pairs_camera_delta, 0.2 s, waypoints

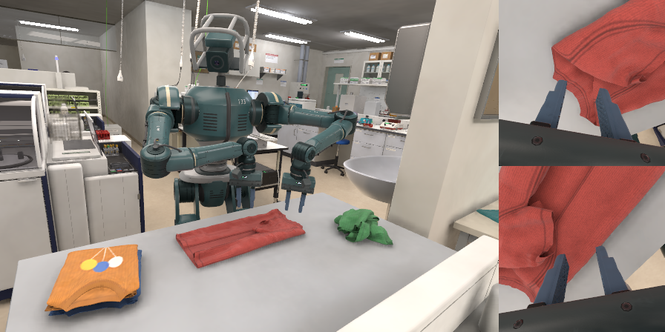R -13 137 999, -2 98 22, -99 -5 13, 35. L 159 149 994, -10 94 34, -98 -15 11, 37. Base. Camera 1292, 6 -96 -27

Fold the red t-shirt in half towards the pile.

R: position x=+23 y=-1 z=+18 rotation rx=-0.4 ry=-8.3 rz=-2.1 grip=+3 | L: position x=+6 y=+5 z=-5 rotation rx=+1.5 ry=-7.6 rz=-2.4 | base forward=+0 left=+0 turn_left=+0.0
